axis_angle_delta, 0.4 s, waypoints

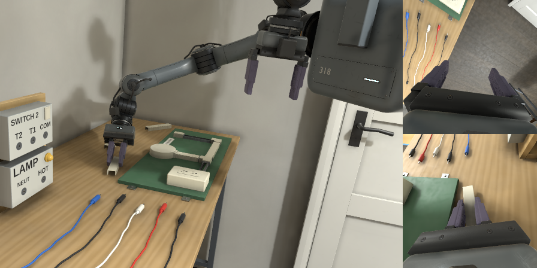R 517 -443 17, 35 66 -67, 88 -47 0, 25. L 319 -20 334, 1 -3 -100, -91 42 -2, 94. Base. Camera 863 539 451, -53 -79 -29, -85 52 12

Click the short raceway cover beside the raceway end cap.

right position: -4.2 -2.0 4.9; rotation: -0.04 0.05 -1.00 11.2; gripper: 1.7
left position: 0.0 -0.1 0.0
base: 0.0 0.0 0.0
